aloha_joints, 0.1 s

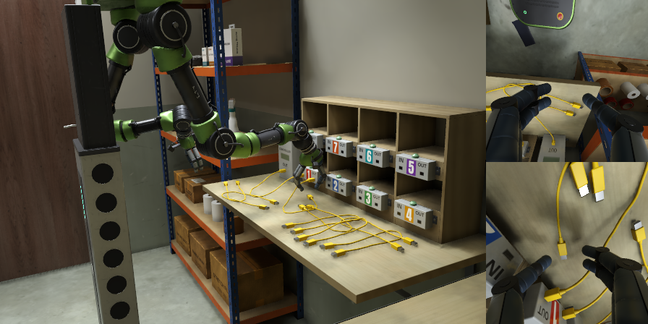R joints -12 17 77 -13 -59 -145, 629 -101 915, -1 15 -99, -96 28 5, 46, tips 0 -32 146, 12 31 146, -12 31 146. L joints -28 -35 135 -43 -104 -66, 284 218 977, 27 0 -96, 0 100 0, 46, tips 0 32 145, 12 -32 146, -12 -31 146. Torso joints 755. Base. Camera -248 -1444 1402, 40 89 -23, 91 -42 -5
[-0.480, -0.609, 2.363, -0.758, -1.820, -1.156, 0.37, 0.000, 0.032, 0.145, 0.012, -0.032, 0.146, -0.012, -0.031, 0.146, -0.214, 0.301, 1.351, -0.225, -1.023, -2.534, 0.36, 0.000, -0.032, 0.146, 0.012, 0.031, 0.146, -0.012, 0.031, 0.146, 0.755, 0.000, 0.000, 0.000]

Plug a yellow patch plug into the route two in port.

[-0.481, -0.609, 2.363, -0.758, -1.820, -1.156, 0.37, 0.000, 0.033, 0.145, 0.012, -0.032, 0.146, -0.012, -0.031, 0.146, -0.219, 0.304, 1.347, -0.286, -1.041, -2.408, 0.37, 0.000, -0.032, 0.145, 0.012, 0.031, 0.146, -0.012, 0.031, 0.146, 0.755, 0.000, 0.000, 0.000]
